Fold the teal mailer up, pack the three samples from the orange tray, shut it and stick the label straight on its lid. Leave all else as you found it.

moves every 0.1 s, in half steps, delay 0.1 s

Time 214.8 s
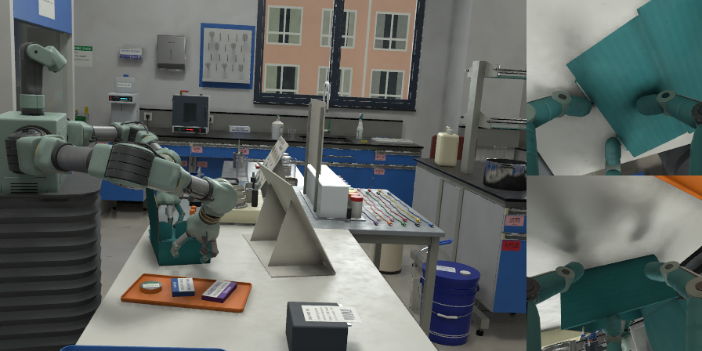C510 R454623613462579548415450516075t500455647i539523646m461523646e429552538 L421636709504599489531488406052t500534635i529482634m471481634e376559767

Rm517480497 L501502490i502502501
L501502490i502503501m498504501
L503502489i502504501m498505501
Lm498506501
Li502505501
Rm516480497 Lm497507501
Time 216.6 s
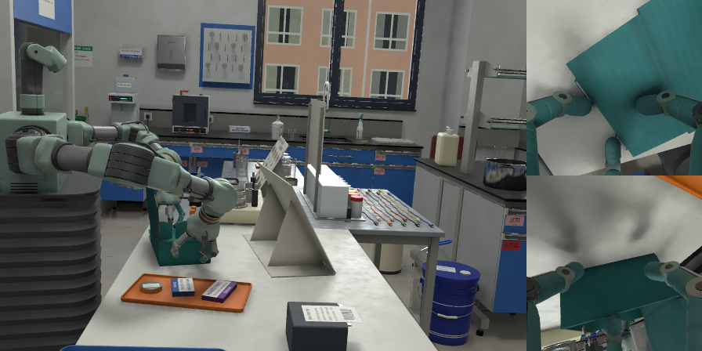C510 R454623613462579548415450516074t500455647i539523646m462522646e429552538 L421636708503599489531489406051t500534635i529483635m471482635e377559767

Rm513481499 Lm496511500
L503502486
Rm513482499 Li505507500
Rm512482499
Lm495512500
hold
L504500487
L504498487m495512500
Rm511483499 L504496487
L504494484
Rm510483499 L504490484
L504486484
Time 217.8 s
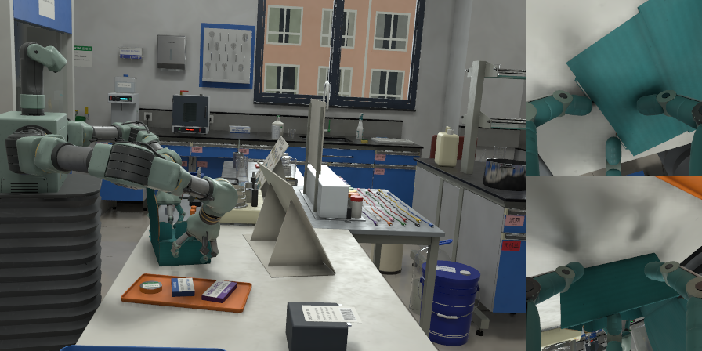C510 R454623613462579548415450516073t500455647i539523646m463522646e429552538 L421636708503599489531488406052t500534635i530484635m469483636e377559767

L504484487
Rm508484500 L505482486m497512498
L505480486i504504500m498512498
Rm507484500 L505478483
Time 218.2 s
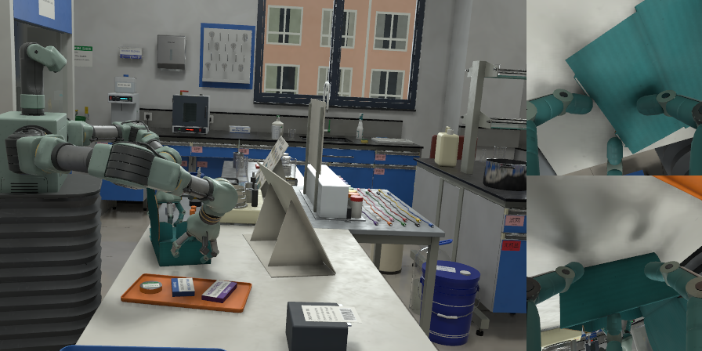C510 R454623613463579548415450516073t500455647i539523646m463521646e429552538 L421634708503599489531488406052t500534635i530485635m469483636e377558767

L505480483m498512497
Rm506485500 Li503503500m499512497
Rm506485501
hold
